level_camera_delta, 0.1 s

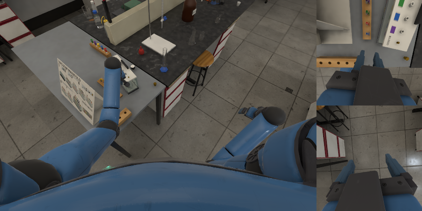R 507 660 295, 28 88 38, 82 0 -58, 94. L -260 675 530, -18 96 22, 77 0 64, 29. Base. Camera 885, 0 88 48, 100 0 0

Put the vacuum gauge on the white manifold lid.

R500500500 L500500500 B531493506
